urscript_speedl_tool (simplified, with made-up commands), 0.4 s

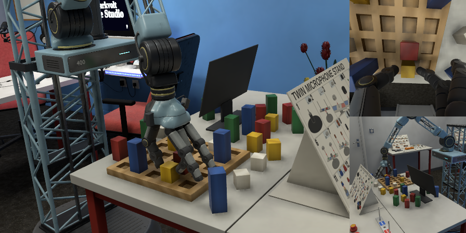R -44 435 945, 1 100 -1, 79 -1 -62, 44, tips 0 -35 175, 30 111 168, 0 32 178, -30 111 168. Camera 1302, -2 31 95, 100 7 0

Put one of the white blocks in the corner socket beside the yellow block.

speedl(in_tool([0.003, 0.006, -0.089, 0.01, 0.02, 0.09]), a=5)
rq_move(172)
set_thumb([0.000, -0.007, 0.000])
set_index([0.000, 0.013, -0.009])
set_middle([0.000, 0.007, 0.002])
set_ring([0.000, 0.013, -0.009])
